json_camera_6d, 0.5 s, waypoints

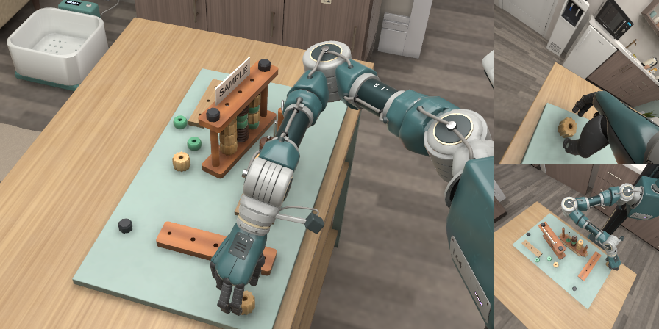R -6 235 1162, -1 69 72, -52 61 -60, 52, tips 16 13 125, 24 79 125, 7 80 126, -10 40 66, -21 39 60. Base. Camera 1064, 0 -69 -72
{"arm": {"position": [-0.006, 0.235, 1.162], "rotation": [0.855, 0.376, -0.357, -0.519, 0.613, -0.596], "gripper": 0.052, "thumb": [0.016, 0.013, 0.125], "index": [0.024, 0.079, 0.125], "middle": [0.007, 0.080, 0.126], "ring": [-0.010, 0.040, 0.066], "little": [-0.021, 0.039, 0.060]}, "base": [0.000, 0.000, 0.000]}

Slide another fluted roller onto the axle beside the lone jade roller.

{"arm": {"position": [-0.006, 0.251, 1.176], "rotation": [0.855, 0.377, -0.357, -0.519, 0.612, -0.596], "gripper": 0.034, "thumb": [0.015, 0.021, 0.125], "index": [0.024, 0.070, 0.125], "middle": [0.007, 0.068, 0.126], "ring": [-0.010, 0.041, 0.066], "little": [-0.021, 0.039, 0.060]}, "base": [0.000, 0.000, 0.000]}
